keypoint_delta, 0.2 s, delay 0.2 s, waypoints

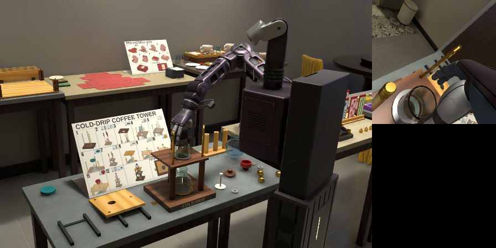R 6 535 1358, 0 100 0, -61 0 -80, 76, tips 13 -5 105, 20 83 106, 5 84 105, -8 34 55, -18 33 50. Base. Camera 777, 1 33 94, 100 -3 0

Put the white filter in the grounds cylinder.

R514447506485499480515499520t500513500i500487500m500486500r500500500l500500500 B500500500
